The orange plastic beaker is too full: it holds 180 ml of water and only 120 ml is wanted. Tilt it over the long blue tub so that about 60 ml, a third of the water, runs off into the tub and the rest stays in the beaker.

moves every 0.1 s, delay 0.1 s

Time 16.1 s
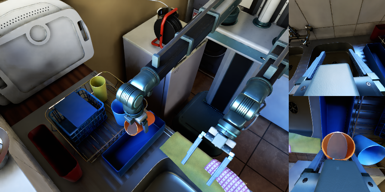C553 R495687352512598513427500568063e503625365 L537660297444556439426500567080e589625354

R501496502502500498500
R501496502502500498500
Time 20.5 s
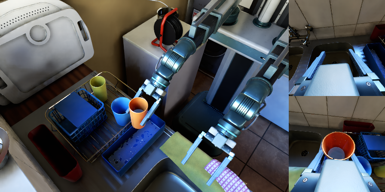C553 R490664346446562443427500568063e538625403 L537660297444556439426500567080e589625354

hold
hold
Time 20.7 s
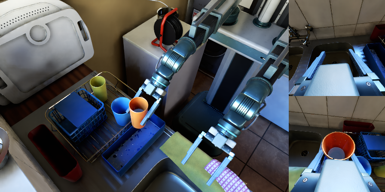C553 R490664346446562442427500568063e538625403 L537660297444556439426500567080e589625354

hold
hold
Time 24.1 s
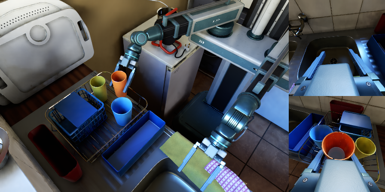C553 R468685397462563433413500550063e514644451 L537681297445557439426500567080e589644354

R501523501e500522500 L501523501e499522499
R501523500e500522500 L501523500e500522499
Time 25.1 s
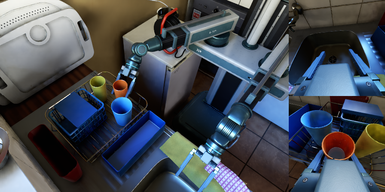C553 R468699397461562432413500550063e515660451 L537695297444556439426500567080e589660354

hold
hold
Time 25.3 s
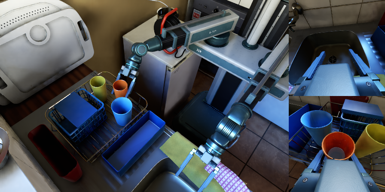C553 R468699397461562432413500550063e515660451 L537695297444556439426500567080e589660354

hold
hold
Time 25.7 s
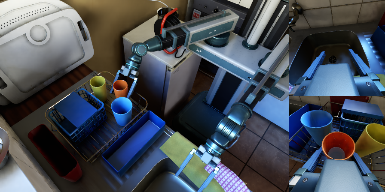C553 R468699397461562432413500550080e515660451 L537695297444556439426500567080e589660354

hold
R501497500 L501498501
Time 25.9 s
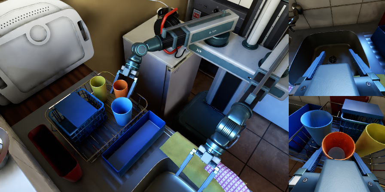C553 R468699397461562432413500550080e515660451 L537695297444556439426500567080e589660354

R501494500e500496500 L501494501e500496500
R501487501e500489500 L500487500e500489500
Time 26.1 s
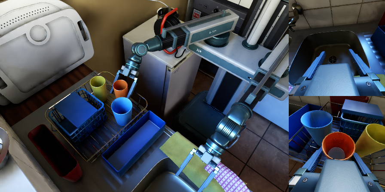C553 R468699397461562432413500550080e515660451 L537695297444556439426500567080e589660354

R501480501e500482500 L501480500e500482499
R501474501e501479501 L501475501e501479501
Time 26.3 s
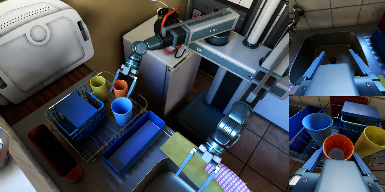C553 R468696397461562432413500550080e515658451 L537692297444556439426500567080e589658354

R501470500e501478502 L501470501e502478502
R501469501e502477502 L501469501e502477502
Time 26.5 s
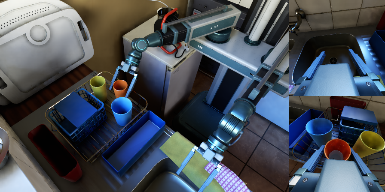C553 R468691397461561431413500550080e515653451 L537687297444555438426500567080e589653354

R501472501e501478501 L501472501e501478501
R501473501e500478501 L501473500e500478500
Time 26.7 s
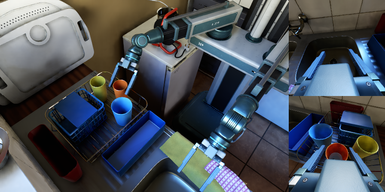C553 R468685397460560431413500550080e515648452 L537681297443554438426500567080e590648355

R501472500e500478500 L501473500e500478500
R501472500e500478501 L501473501e500478500
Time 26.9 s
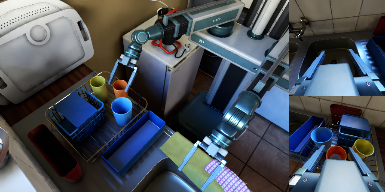C553 R468680397460561431413500550080e515643452 L537676297443554438426500567080e590643355

R501473501e500478500 L501474501e500478500
R501474501e500478500 L501474501e500478500
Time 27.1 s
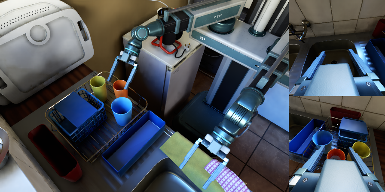C553 R468675397460560431413500550080e515638452 L537671297443554438426500567080e590638355

R501473501e500478500 L501473500e500478500
R501475500e499478499 L501476501e500478499
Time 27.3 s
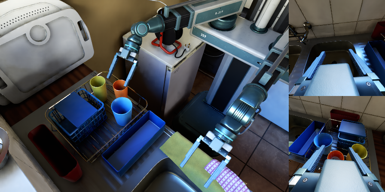C553 R468670397461561431413500550080e515633452 L537666297444554438426500567080e589633355

R501481501e498479498 L501481501e498479498
R501488501e499488499 L501488501e499488499
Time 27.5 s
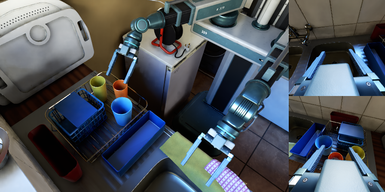C553 R468666397461561431413500550080e515628452 L537662297444555438426500567080e589628354

hold
hold
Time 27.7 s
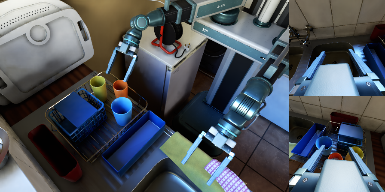C553 R468664397461562432413500550080e515625451 L537660297444556439426500567080e589625354

hold
hold
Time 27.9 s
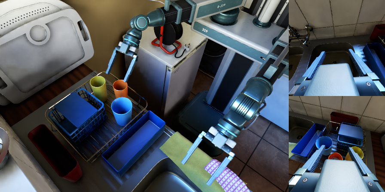C553 R468664397461562432413500550080e515625451 L537660297444556439426500567080e589625354

hold
hold
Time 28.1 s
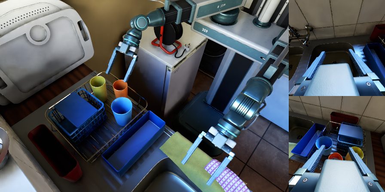C553 R468664397461562432413500550080e515625451 L537660297444556439426500567080e589625354

hold
hold
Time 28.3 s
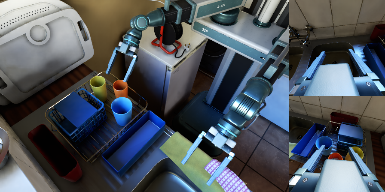C553 R468664397461562432413500550080e515625451 L537660297444556439426500567080e589625354

hold
hold
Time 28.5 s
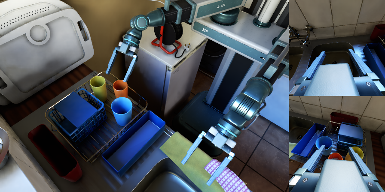C553 R468664397461562432413500550080e515625451 L537660297444556439426500567080e589625354

hold
hold
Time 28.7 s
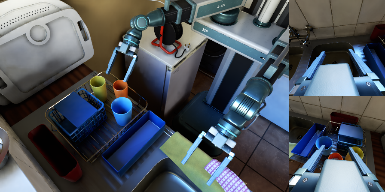C553 R468664397461562432413500550080e515625451 L537660297444556439426500567080e589625354

hold
hold
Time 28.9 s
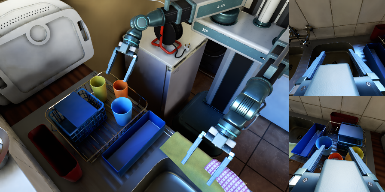C553 R468664397461562432413500550080e515625451 L537660297444556439426500567080e589625354

hold
hold
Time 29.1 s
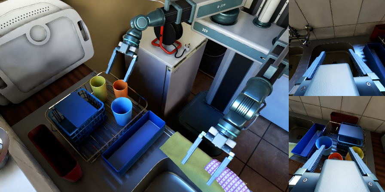C553 R468664397461562432413500550080e515625451 L537660297444556439426500567080e589625354

done
